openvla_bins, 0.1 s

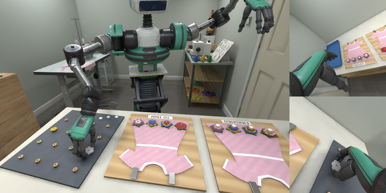R -222 209 572, 3 91 42, -33 41 -85, 33, tips 15 22 124, 24 70 126, 6 70 125, -10 40 63, -21 40 56. L 463 -293 639, 3 89 45, -13 -44 89, 96, tips 15 12 123, 21 -106 124, 4 -106 125, -13 -107 122, -28 -104 102. Base. Camera 1264, -3 -89 -45

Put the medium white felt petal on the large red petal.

128 128 128 128 128 128 48 128 128 128 128 128 128 128 128 128 128 128 128 128 128 127 128 128 128 128 128 128 255 128 128 128 128 128 128 128 128 128 128 128 128 128 128 128 128 128 128
